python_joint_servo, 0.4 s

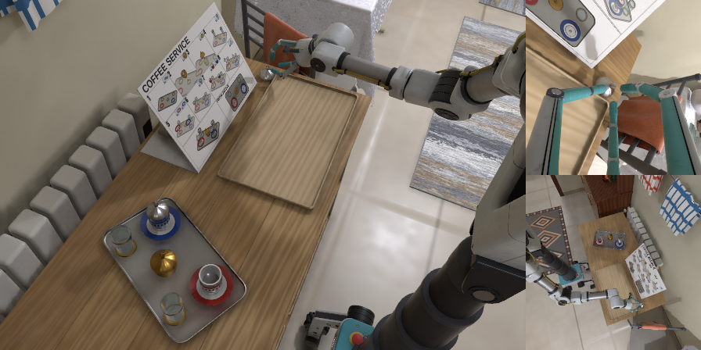R joints 9 34 2 69 23 -38 75, 615 -658 72, 66 -26 -71, 0 -94 35, 28, tips 0 -20 199, 17 10 199, -18 10 200. Torso joints 513. Base. Camera 263 473 1049, 18 -57 -80, -93 -37 5
arm.servo_j([0.155, 0.590, 0.035, 1.208, 0.398, -0.665, 1.301])
arm.gripper.move(0.028)
arm.move_thumb(0.000, -0.020, 0.199)
arm.move_index(0.017, 0.010, 0.199)
arm.move_middle(-0.018, 0.010, 0.200)
torso.move(0.513)
base.move(0.000, 0.000, 0.000)

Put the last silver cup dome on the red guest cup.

arm.servo_j([0.284, 0.575, -0.028, 0.996, 0.438, -0.569, 1.229])
arm.move_thumb(0.000, -0.021, 0.199)
